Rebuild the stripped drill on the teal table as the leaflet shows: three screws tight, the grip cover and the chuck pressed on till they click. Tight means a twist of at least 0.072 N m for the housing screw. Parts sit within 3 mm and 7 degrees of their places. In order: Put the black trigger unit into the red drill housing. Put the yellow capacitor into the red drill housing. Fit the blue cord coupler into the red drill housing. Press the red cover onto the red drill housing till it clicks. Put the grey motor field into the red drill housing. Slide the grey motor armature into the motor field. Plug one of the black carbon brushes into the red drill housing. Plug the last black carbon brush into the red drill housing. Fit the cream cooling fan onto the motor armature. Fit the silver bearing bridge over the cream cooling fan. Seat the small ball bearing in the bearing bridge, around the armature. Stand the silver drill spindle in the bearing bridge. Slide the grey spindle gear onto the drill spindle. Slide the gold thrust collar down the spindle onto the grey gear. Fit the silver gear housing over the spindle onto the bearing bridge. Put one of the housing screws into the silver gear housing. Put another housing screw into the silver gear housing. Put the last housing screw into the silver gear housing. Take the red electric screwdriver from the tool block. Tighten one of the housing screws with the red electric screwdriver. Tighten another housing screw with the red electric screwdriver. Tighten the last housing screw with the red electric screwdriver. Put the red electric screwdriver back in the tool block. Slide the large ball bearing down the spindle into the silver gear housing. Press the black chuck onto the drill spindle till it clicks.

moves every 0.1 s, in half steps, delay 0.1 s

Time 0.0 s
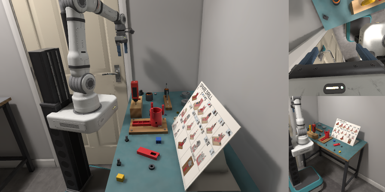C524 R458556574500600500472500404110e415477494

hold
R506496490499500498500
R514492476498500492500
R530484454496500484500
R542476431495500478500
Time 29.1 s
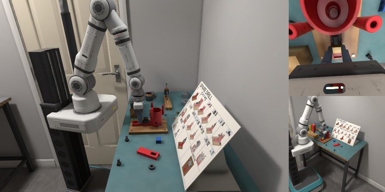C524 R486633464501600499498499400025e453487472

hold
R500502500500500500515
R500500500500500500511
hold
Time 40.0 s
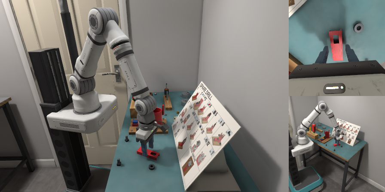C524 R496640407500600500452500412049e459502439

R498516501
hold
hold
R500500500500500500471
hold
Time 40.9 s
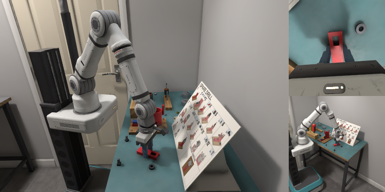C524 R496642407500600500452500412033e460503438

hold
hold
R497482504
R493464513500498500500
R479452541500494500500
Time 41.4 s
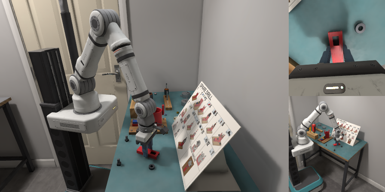C524 R495638408500600500452500412033e458500440

R463452570500488500500
R453458594500482500500
R447466604500480500500
R450472609500478500500
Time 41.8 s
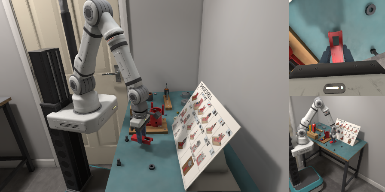C524 R486630425501600499462499408033e449490453

R458472610501478502500
R475470612501474502500
R494466610503472501500
R518468604503470501500
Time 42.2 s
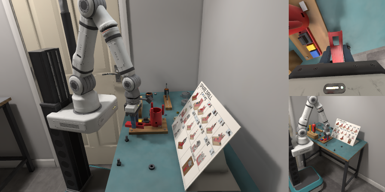C524 R481624448500600499479499402033e441483467

R536474594503470501500
R538496570502476499500
R528518546502484499500
R514534522502492499500
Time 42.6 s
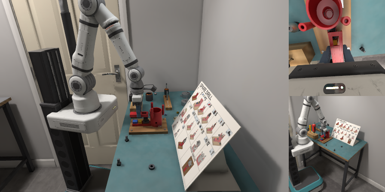C524 R487622463500600499495499400033e443482474

R507534508
R503522501
R500508500500500500500
R500500500
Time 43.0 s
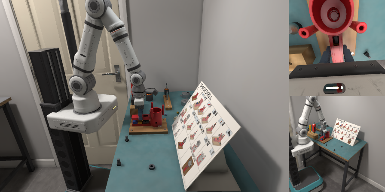C524 R488627464500600500497500400033e448485473

hold
hold
R500504500
R500508500
R500510500
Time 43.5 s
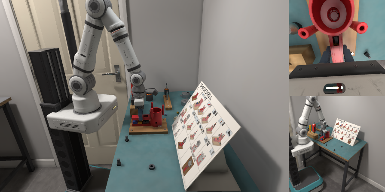C524 R488628464500600500497500400033e449485473

R498510501
R498510501
R500512500
R500512500
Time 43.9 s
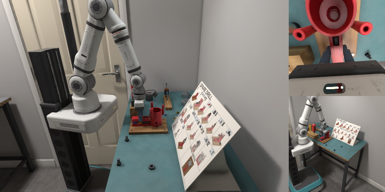C524 R487630464500600500497500400033e451486473

R500512500
R500512500
R500512500
R499512498
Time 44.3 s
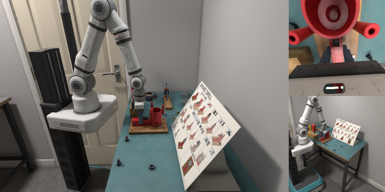C524 R488633464500600500497500400033e454488472

hold
R500504500
R500504500498498501500
hold
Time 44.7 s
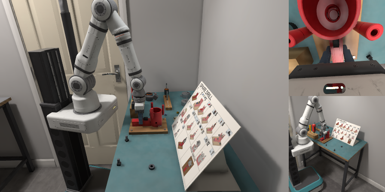C524 R487633464500600500497500400033e455488472

hold
hold
R500500500
R500496500
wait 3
R500498500
R500500500498498501515
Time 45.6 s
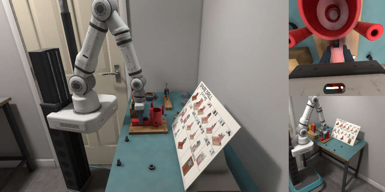C524 R487633464500600500497500400033e455488472

R500500500498498501511
hold
R500500500500500500500
hold
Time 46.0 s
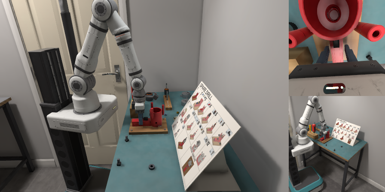C524 R488633464500600499498499400044e455488472

hold
R500484500
R500466500
R499438503
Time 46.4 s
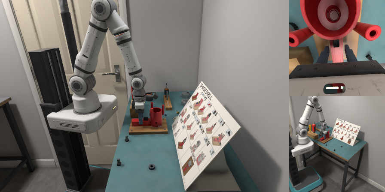C524 R488630464500600499497499400044e451486473

R501416511
R506402531
R508402557501500502527
R513422586
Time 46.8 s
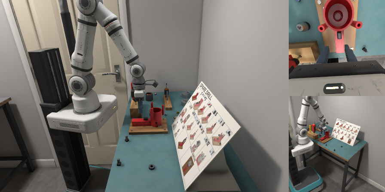C524 R489609472500600499497499400050e433479479

R517446607
R520474619
R521492625
R519506626
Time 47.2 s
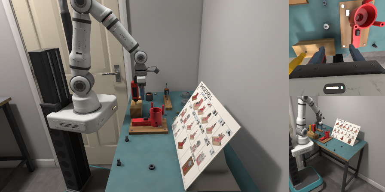C524 R493604497499600499497499400071e429478485

R521512625
R521514625502500499500
R520516628
R520518628
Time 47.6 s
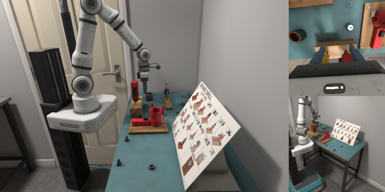C524 R496606519500600499498499400071e437481494

R520520628
R521526625
R519536622
R518552611
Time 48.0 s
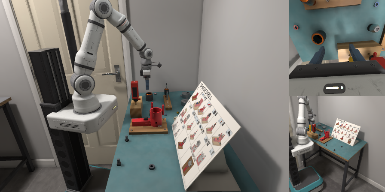C524 R500612547500600499498499400071e446487508

R513564595
R509564561
R505554529
R502532508
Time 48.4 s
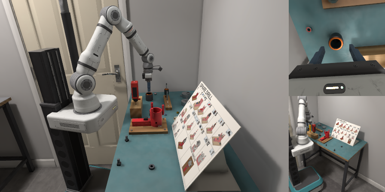C524 R502623558500600499498499400071e454495519

hold
hold
hold
R499518498
R497532499
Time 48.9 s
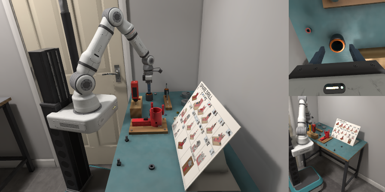C524 R502625558500600500497500400071e455496520

R497536499
R500526500
R499514498
R499506498
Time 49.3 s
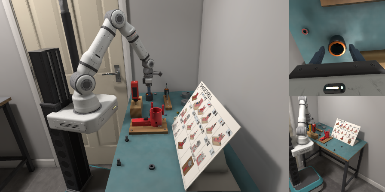C524 R502631558500600500497500400071e458499522

hold
R500500500499500498471
hold
R500500500500500500500
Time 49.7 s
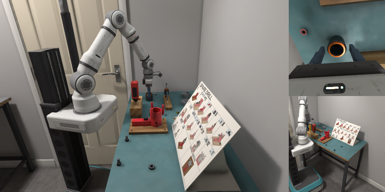C524 R502631558500600500497500400060e458499523

hold
R500500500
hold
hold
hold
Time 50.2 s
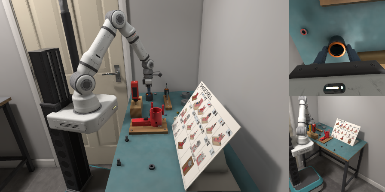C524 R502631558500600500497500400055e458499522

R500480496
R501460486
R504440457
R505432426
R508432402
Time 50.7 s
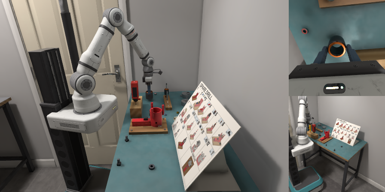C524 R502621550500600500498500400055e453492514

R508438389
R507444384
R509446383
R509448383
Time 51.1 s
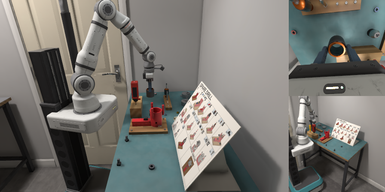C524 R504611530500600500498500400055e445485499

R508448382
R506448383
R508448382
R509448383
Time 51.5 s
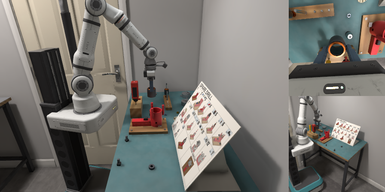C524 R506600503500600500498500400055e437480488

R511448382
R510452381
R509462379
R508480386
